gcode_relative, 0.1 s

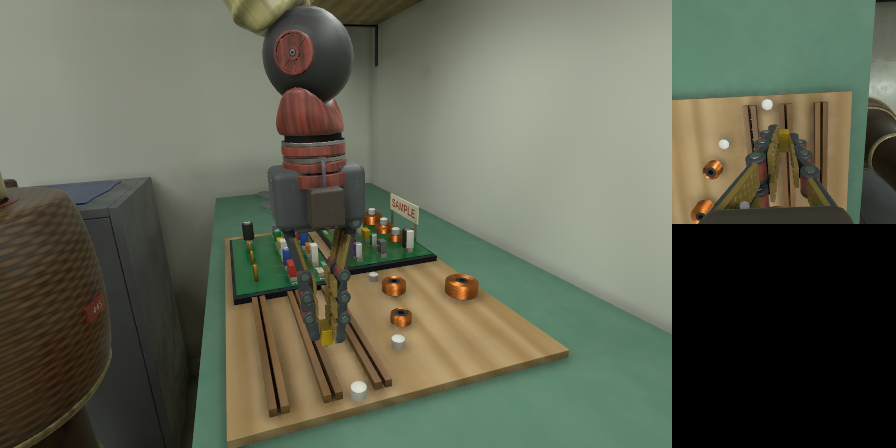R 556 -242 90, 0 0 -100, -100 -10 0, 12. Camera 511 -604 325, 16 94 -31, 98 -18 -4

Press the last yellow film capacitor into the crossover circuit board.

G91 G1 X3.2 Y21.5 Z3.0 A0.0 B0.0 C0.0 S0.0
